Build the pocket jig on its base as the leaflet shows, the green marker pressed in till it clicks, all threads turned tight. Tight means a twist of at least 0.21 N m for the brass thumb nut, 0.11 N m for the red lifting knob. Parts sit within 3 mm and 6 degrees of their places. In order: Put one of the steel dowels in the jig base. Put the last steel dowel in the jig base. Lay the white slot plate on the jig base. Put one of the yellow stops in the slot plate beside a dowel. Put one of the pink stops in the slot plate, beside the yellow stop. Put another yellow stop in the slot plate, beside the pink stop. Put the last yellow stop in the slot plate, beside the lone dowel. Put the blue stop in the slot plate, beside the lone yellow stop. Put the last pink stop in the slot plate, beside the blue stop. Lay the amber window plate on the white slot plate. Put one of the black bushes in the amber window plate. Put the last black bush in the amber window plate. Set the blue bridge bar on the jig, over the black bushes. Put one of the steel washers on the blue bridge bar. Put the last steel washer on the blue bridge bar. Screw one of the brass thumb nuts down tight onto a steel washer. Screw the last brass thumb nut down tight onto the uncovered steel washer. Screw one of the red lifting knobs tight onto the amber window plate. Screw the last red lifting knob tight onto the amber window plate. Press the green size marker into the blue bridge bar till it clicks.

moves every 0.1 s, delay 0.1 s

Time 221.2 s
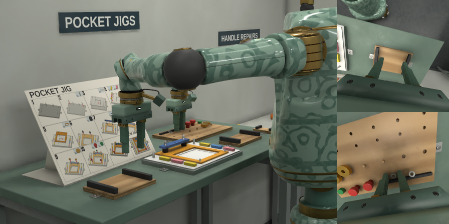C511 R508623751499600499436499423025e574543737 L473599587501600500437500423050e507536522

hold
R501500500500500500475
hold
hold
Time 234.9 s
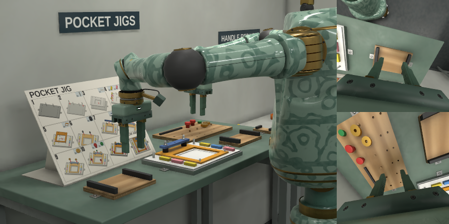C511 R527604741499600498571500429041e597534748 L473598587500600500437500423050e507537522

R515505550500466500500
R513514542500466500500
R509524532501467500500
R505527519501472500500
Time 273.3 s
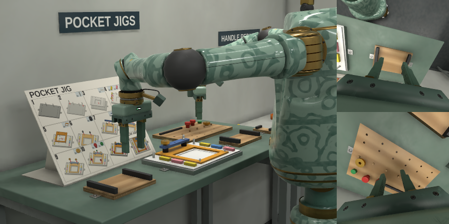C511 R529611753499600499509500400041e597533748 L473598587501600500437500423050e507537522

R518506546500470500500
R514509537500473500500
R510513525500479500500
R505512513501486500500
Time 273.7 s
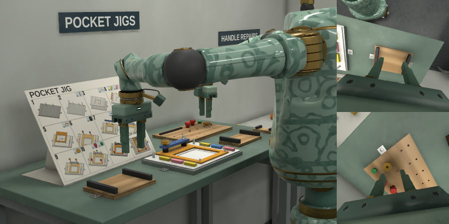C511 R536614773499600498549499413041e600536748 L473598587500600500437500423050e507537522

R502506504
hold
R500499499500500500500
hold
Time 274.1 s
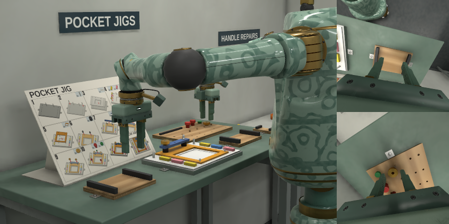C511 R538617776499600499560500420041e599538748 L473598587501600500437500423050e507537522

hold
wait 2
R500500499
hold
hold
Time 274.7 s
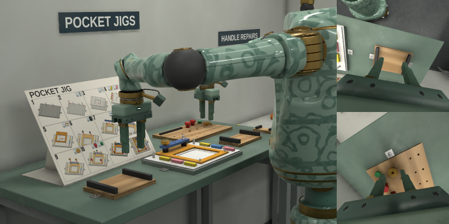C511 R537617776499600499560500420041e599538748 L473598587501600500437500423050e507537522

hold
R500505500
R500510500
R500511500
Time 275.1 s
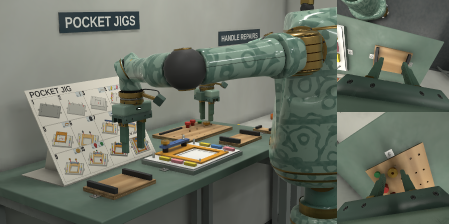C511 R537619776499600499560500420041e599538748 L473598587500600500437500423050e507536522

R501509500
R501505500
hold
hold
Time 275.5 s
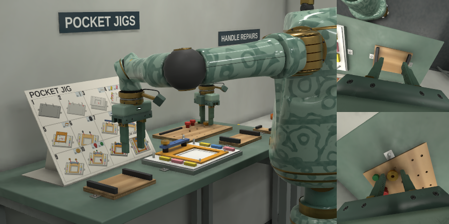C511 R537622776499600499560500420041e598540748 L473598587501600500437500423050e507537522

R500499500500500500460
hold
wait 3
R501500499
R501498499500498500500
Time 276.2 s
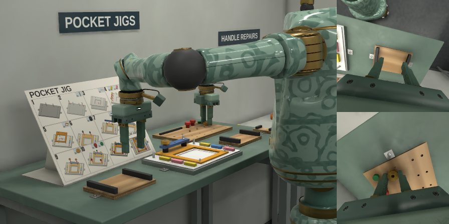C511 R537622776499600499560500420028e598540747 L473598587501600500437500423050e507537522

R500489497500490500500
R498479493500479500500
R495478479500467499500
R491482464500459499500
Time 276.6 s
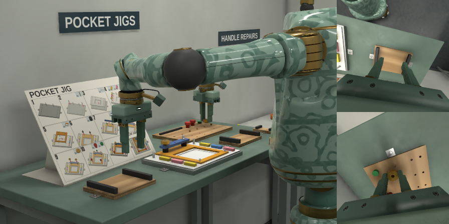C511 R537618775499600499572500430028e599538748 L473598587501600500437500423050e507537522

R488486456500456500500e501493501
R487490453500455500500e497494500
R487492451500455500500e493497499
R487493451500455499500
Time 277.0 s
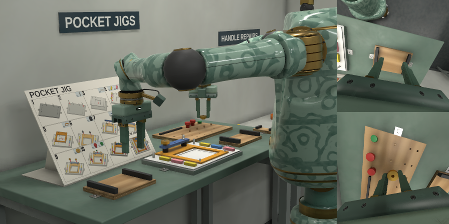C511 R532612757500600500599500488028e600536748 L473599587501600500437500423050e507537522

R486493451500455500500
R486493451499455500500
R487493451499455500500
R487493451500455500500
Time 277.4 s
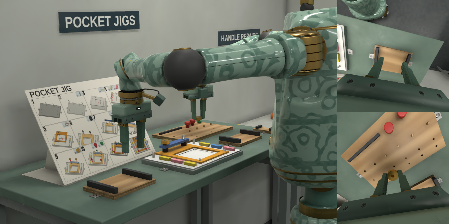C511 R526609736500600500585500553028e595536747 L473598587501600500437500423050e507537522

R487493451500455500500e474498491
R487494451500455499500e474499490
R487494451499455500500e473502488
R487494451499455500500
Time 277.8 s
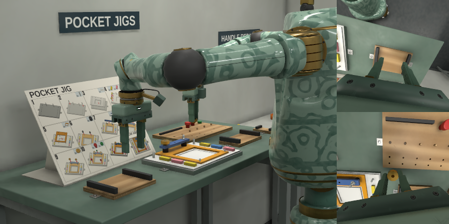C511 R520606715500600500532500595028e584536744 L473598587500600500437500423050e507537522

R487494451499455500500
R487495451499455500500
R488497455500455500500
R490501462500457500500
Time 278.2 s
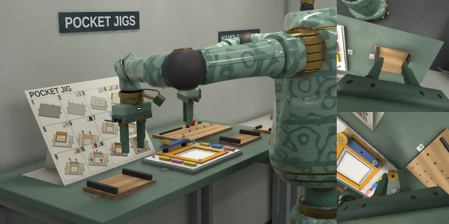C511 R514604694500600499465501594028e572538736 L473598587501600500437500423050e507537522

R493506473499464500500
R496509485499473500500
R499507493500485500500
R500502498500495500500
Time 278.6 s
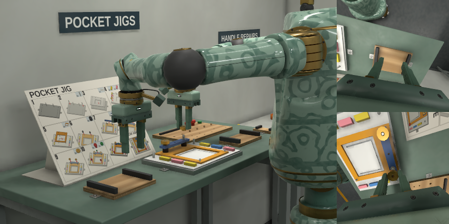C511 R511606682501600498421502562028e564542730 L473599587501600500437500423050e507537522

hold
hold
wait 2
R501500501
hold
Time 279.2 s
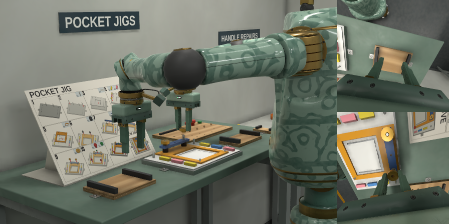C511 R511607681501600498419502558028e563543729 L473598587501600500437500423050e507537522

hold
hold
R500503501
R500506502501500500500
R500506501
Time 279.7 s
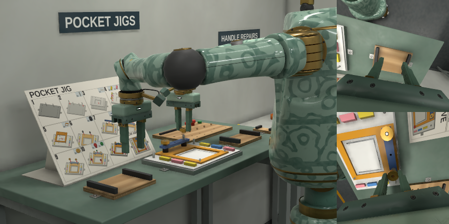C511 R511607681501600498419502558028e564544730 L473598587501600500437500423050e507537522

R501504500
R501504500
R501505500
R501505500
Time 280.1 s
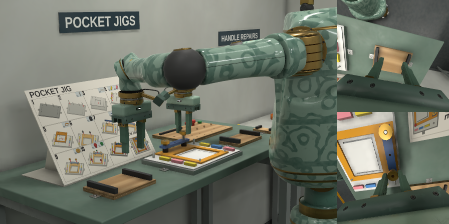C511 R511610682501600499419501558028e564545729 L473598587501600500437500423050e507537522

R501505500
hold
hold
R501501500500524500500
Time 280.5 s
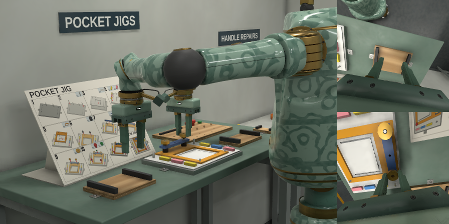C511 R511612682501600499419501558028e564546729 L473598587501600500437500423050e507537522

R501501500500549500500
R501501500500558500500e497488500
R501501500500559500500
R501501500500559500500
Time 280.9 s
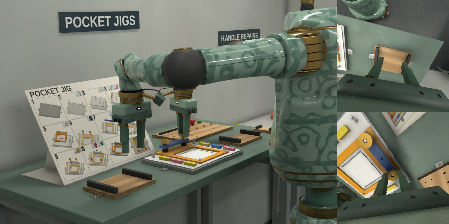C511 R511612682501600499462502593028e563543729 L473598587500600500437500423050e507537522

R501501500500558500500
R501501500500558500500
R501501501500559500500
R501501501500559500500e496488498
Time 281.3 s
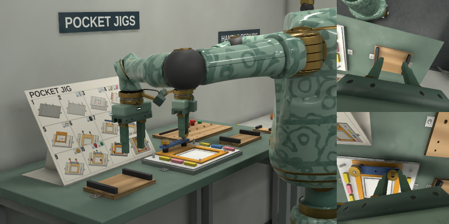C511 R511612682500600498547501588028e562539729 L473599587501600500437500423050e507537522

R501501501500559500500
R501500501500559500500
R501500501500559500500
R501500501500558500500
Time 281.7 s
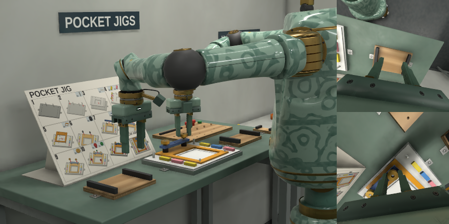C511 R511612681500600498598500521028e561534728 L473599587501600500437500423050e507537522

R501500501500559500500
R501500501500559500500e497486496
R501500501500559500500
R501500501500558500500
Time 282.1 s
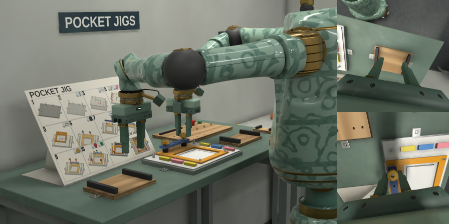C511 R511612681500600498579499438028e560530727 L473598587501600500437500423050e507536522

R501500501500558500500
R501500501500558500500
R501500502500559500500
R501500502500559500500e495484492
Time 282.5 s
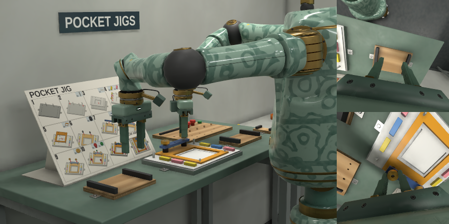C511 R511612681500600498504498400028e558525725 L473599587501600500437500423050e507536522

R501500502500559500500
R500500502500558500500e498495497
R500500502500558500500
R500500502500558500500
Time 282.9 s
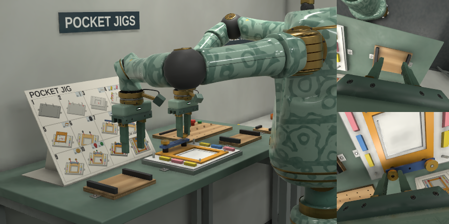C511 R511612681500600498426499433028e557520723 L473599586501600500437500423050e507536522

R500500502501555500500
R500500502501535500500
hold
R500500502500502501500
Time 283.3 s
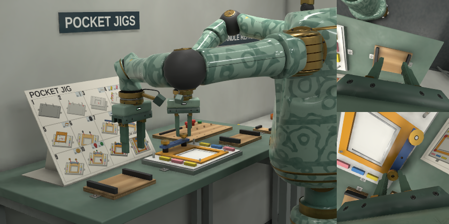C511 R511612681501600498400501499028e556516720 L473598587500600500437500423050e507537522

hold
R500500502501500500500
hold
hold
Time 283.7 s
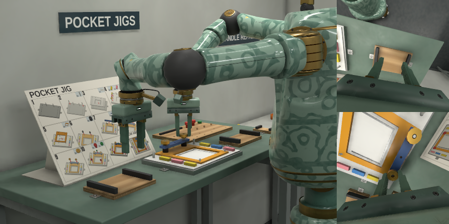C511 R511612681501600498400501502028e556516720 L473598587501600500437500423050e507537522

R500500501500499500511
hold
hold
hold
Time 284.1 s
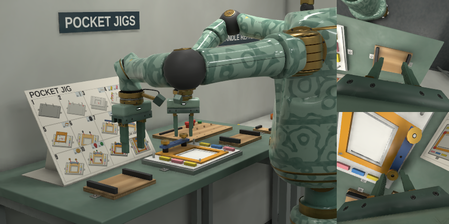C511 R511612682501600498400501501039e556516720 L473598587501600500437500423050e507537522

R501499500500496500500
R501499500500475500500
R501500499500453500500
R501500498500442500500
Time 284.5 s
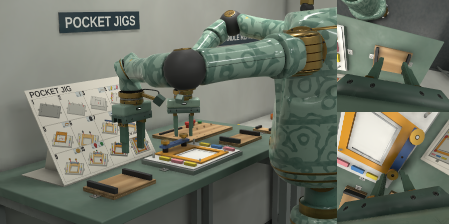C511 R511612682501600499401501486039e556517721 L473598587501600500437500423050e507537522

R501500498500440500500
R500499499500440500500
R501499499500440500500
R501500499500441500500
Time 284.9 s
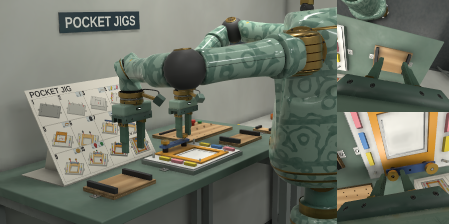C511 R511612681501600498448499415039e558524725 L473598587501600500437500423050e507537522

R501500500500440500500
R500500500500440500500
R500500499500440500500
R500500500500440500500
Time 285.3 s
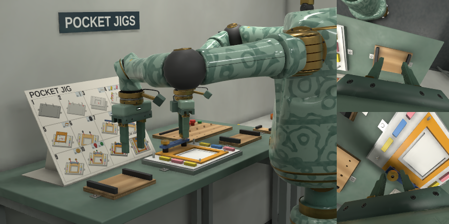C511 R511612681501600498534498406039e560530727 L473598587501600500437500423050e507537522

R501500500500440500500
R501499500500440500500e502508502
R500499499500440500500
R500500499500441500500
